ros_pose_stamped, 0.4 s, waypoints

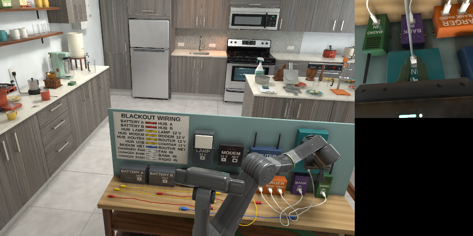R 547 -537 213, 67 0 -74, 0 100 0, 12. Base. Camera -682 6 983, 91 10 -40, 12 -99 2
pose: {position: {x: 0.5471, y: -0.5374, z: 0.2133}, orientation: {x: -0.002, y: 0.933, z: 0.001, w: 0.360}}
gripper: {position: 0.0119}
base: {forward: 0.0000, left: 0.0000, turn_left: 0.000}

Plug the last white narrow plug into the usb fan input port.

pose: {position: {x: 0.5608, y: -0.5378, z: 0.2122}, orientation: {x: -0.002, y: 0.932, z: 0.001, w: 0.362}}
gripper: {position: 0.0000}
base: {forward: -0.0002, left: 0.0000, turn_left: -0.001}
